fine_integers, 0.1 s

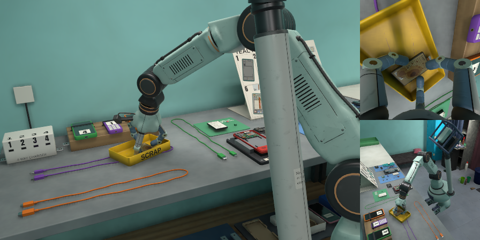R 557 300 19, 41 11 -91, 77 -57 28, 44, tips 0 -33 134, 18 11 129, -30 18 135. Base. Camera -443 540 440, 89 -33 -32, -37 -93 -6
55706,30050,1930,26211,14078,6380,4371,0,-3349,13389,1804,1076,12893,-3006,1806,13502,0,0,0

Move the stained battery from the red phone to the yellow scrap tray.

55704,30048,1952,26213,14077,6379,5329,0,-3849,13867,2416,1383,13095,-3403,1993,13984,-6,0,0
